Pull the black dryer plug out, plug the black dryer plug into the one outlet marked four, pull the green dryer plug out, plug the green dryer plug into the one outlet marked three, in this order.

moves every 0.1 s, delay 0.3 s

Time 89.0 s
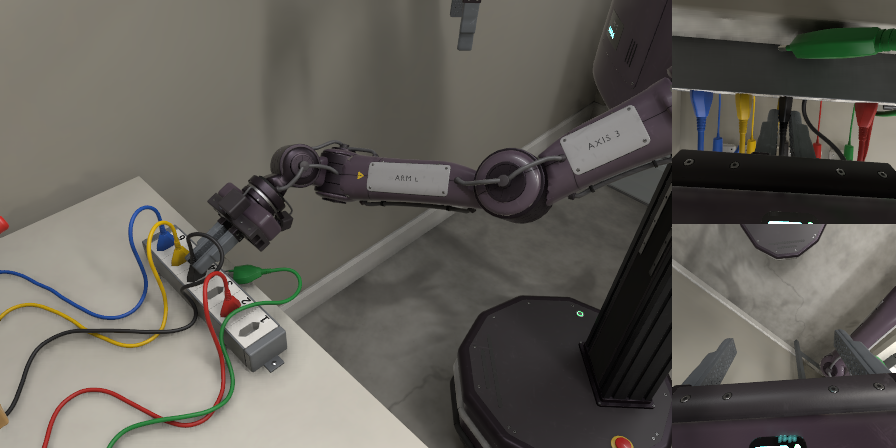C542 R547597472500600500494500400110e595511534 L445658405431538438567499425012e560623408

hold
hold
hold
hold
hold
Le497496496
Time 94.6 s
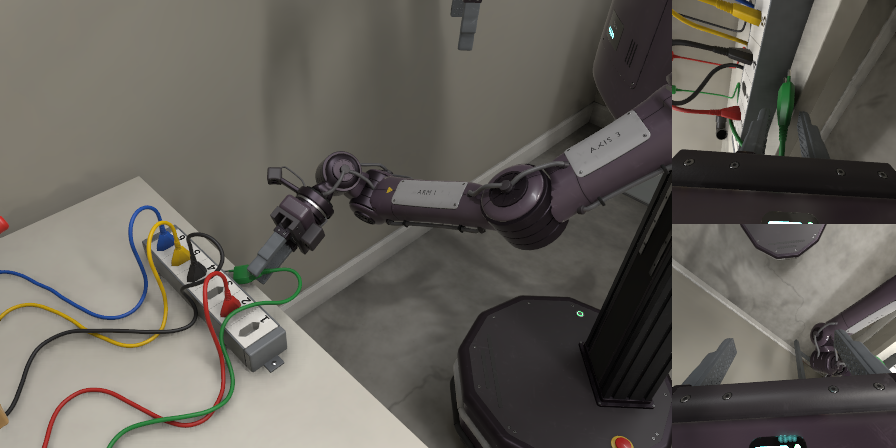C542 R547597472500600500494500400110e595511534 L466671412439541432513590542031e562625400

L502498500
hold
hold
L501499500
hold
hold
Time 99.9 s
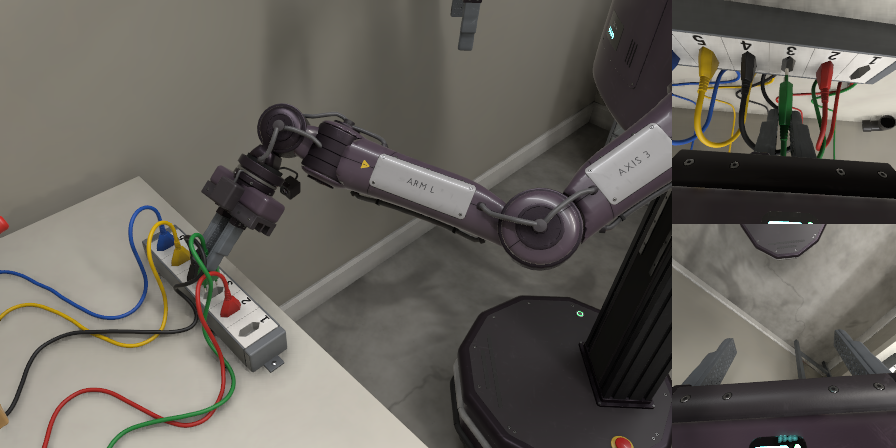C542 R547597472500600500494500400110e595511534 L452648396447566447570499428013e561619383

L502508500500501498500
L502516500500502497500
L501516500
L501513500
L502513501
L501513501
L501513500
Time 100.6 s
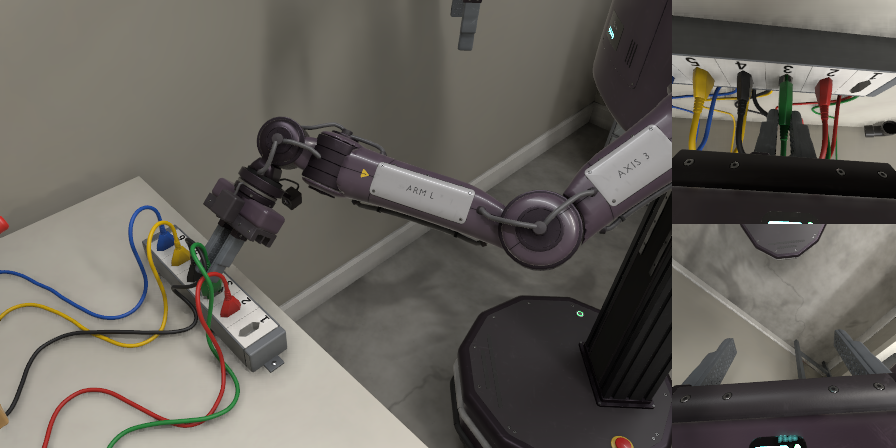C542 R547597472500600500494500400110e595511534 L452653396448567448569497427013e561621384

L501515500
L501515500
L502517500500500498500
L501516499
L502512499
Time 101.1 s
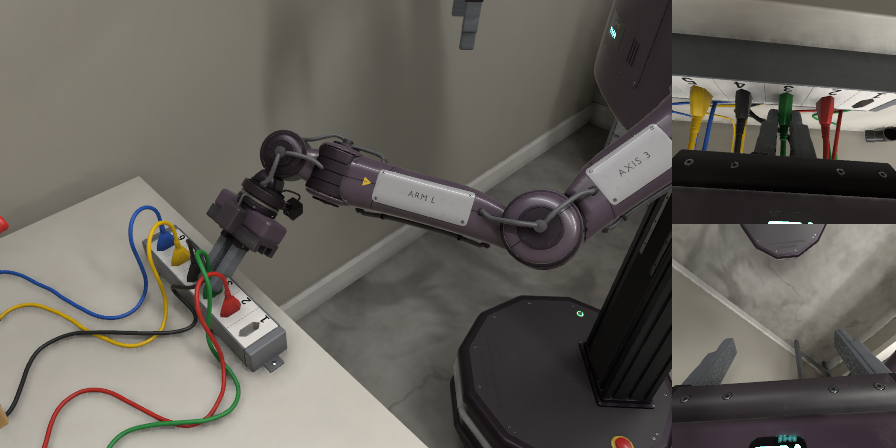C542 R548597472500600500494500400110e595511534 L452659396446566447569498427013e562622385

L502506499
L502500499
L502499500
hold
hold
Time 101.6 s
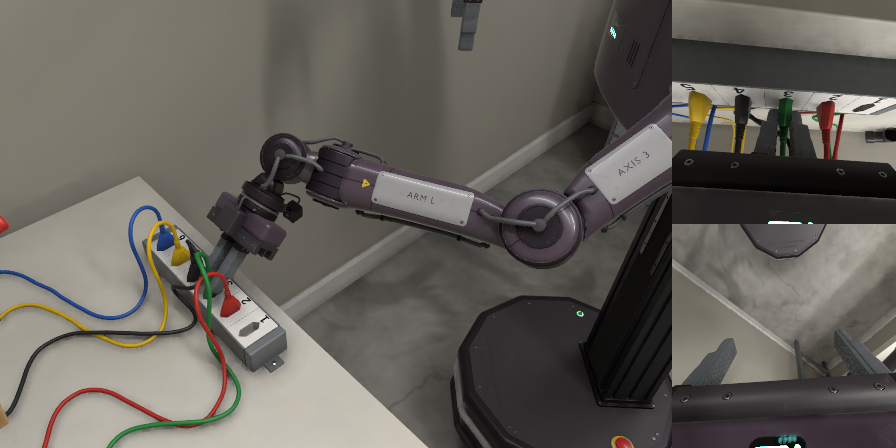C542 R547597472500600500494500400110e594511534 L452660396447566447569497427013e562622385

hold
L502499500500500500519
hold
hold
hold
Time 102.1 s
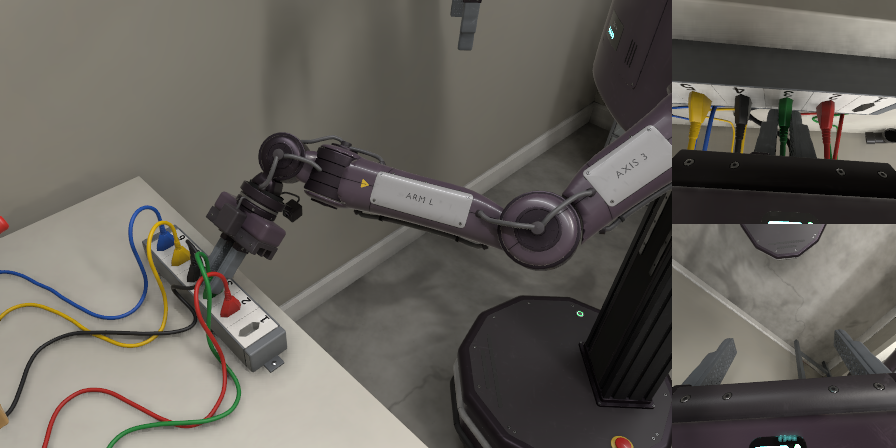C542 R547597472500600500494500400110e595511534 L452660396447567448569497427013e562622385

hold
hold
L502497502
L507492507
L512485512
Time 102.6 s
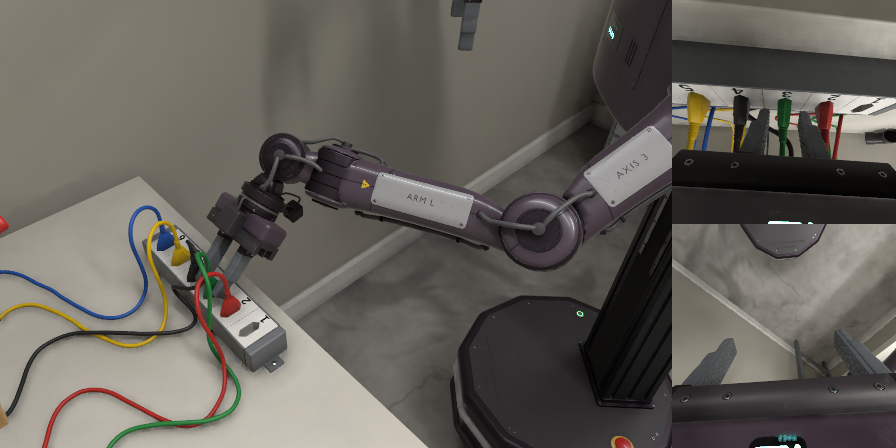C542 R547597472500600500494500400110e595511534 L452660396448567448569497427032e562622385

L517479517
L521474520
L521473521
L519474520
L516480515
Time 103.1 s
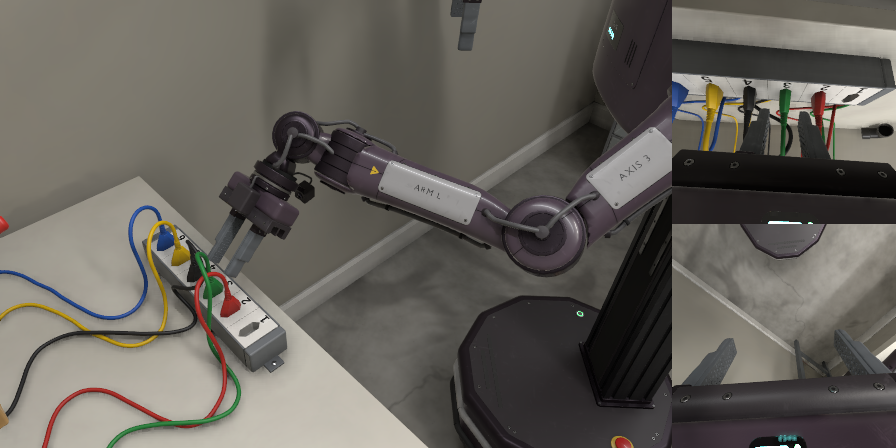C542 R547597472500600500494500400110e595511534 L458653402447567448568497427032e563622383

L511486510
L506493505
L503497502
hold
hold
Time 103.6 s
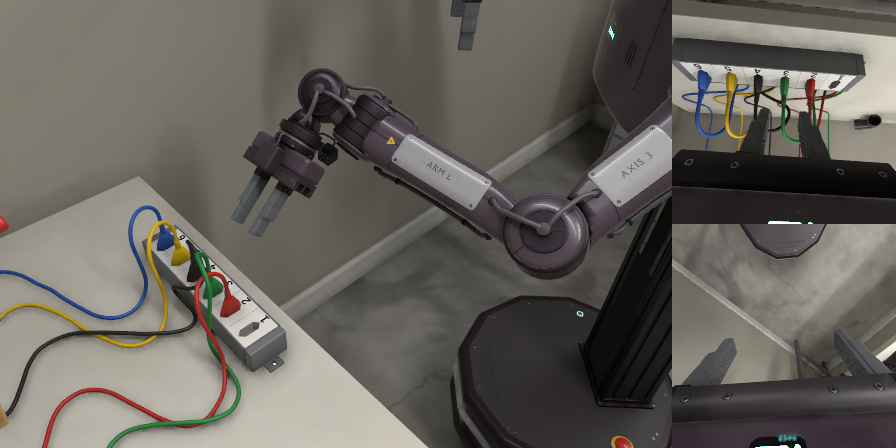C542 R547597472500600500494500400110e595511534 L466642410447567448568497427032e562620381

hold
hold
hold
L500500501
hold
L501499501
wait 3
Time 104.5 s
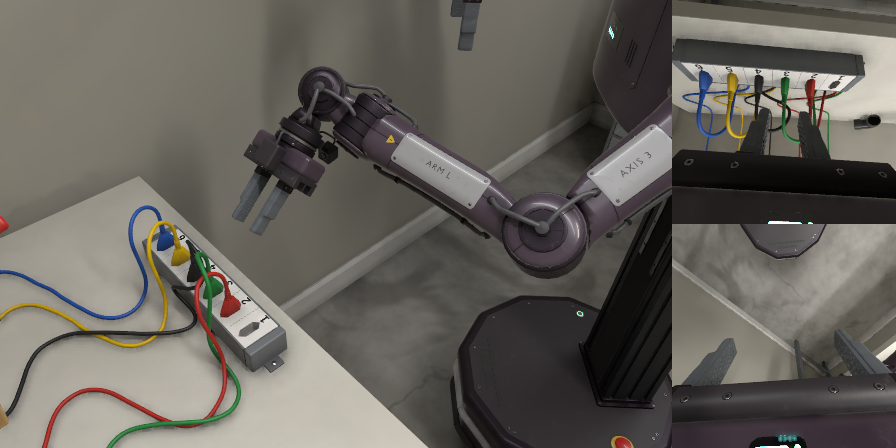C542 R547597472500600500494500400110e595511534 L466642410448567448569497427032e562620381

hold
hold
hold
hold
hold
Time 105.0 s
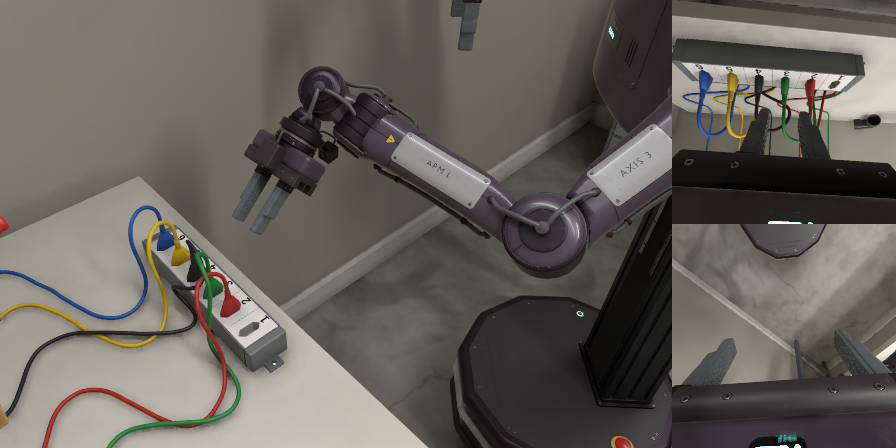C542 R547597472500600500494500400110e595511534 L466642410448567448569497427032e562620381

hold
hold
hold
hold
hold
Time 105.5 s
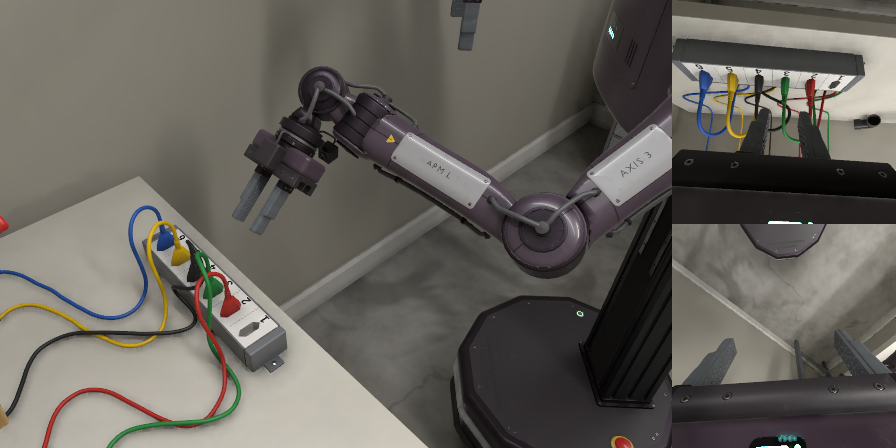C542 R547597472500600500494500400110e595511534 L466642410448567448569497427032e562620381

done
